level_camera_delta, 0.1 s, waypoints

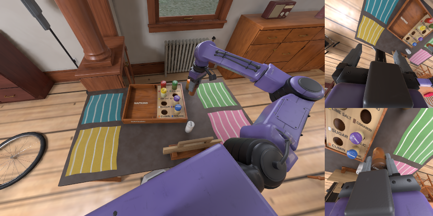R 185 453 466, 1 100 -1, 77 0 64, 39. L -341 98 304, 0 100 0, 91 0 42, 94. Base. Head -25 55. Camera 639, 0 82 57, 100 0 0

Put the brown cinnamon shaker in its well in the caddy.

R424508554501500501495 L500500499500500500500 B500500500 E502495
